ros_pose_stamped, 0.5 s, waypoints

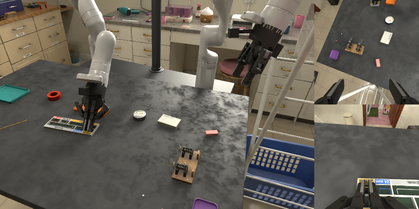R 623 59 33, 69 16 -71, 22 -97 0, 7. L 454 515 242, 30 -26 -92, -91 -37 -19, 85. Camera 1084 545 536, -75 -35 -56, -43 90 1
right_pose: {position: {x: 0.6235, y: 0.0594, z: 0.0330}, orientation: {x: -0.919, y: -0.105, z: -0.378, w: 0.042}}
right_gripper: {position: 0.0065}
left_pose: {position: {x: 0.4544, y: 0.5153, z: 0.2418}, orientation: {x: 0.803, y: -0.561, z: 0.203, w: 0.023}}
left_gripper: {position: 0.0854}

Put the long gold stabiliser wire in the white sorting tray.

right_pose: {position: {x: 0.6308, y: -0.0022, z: 0.0646}, orientation: {x: -0.908, y: -0.194, z: -0.362, w: 0.078}}
right_gripper: {position: 0.0083}
left_pose: {position: {x: 0.4543, y: 0.5153, z: 0.2418}, orientation: {x: 0.803, y: -0.561, z: 0.203, w: 0.023}}
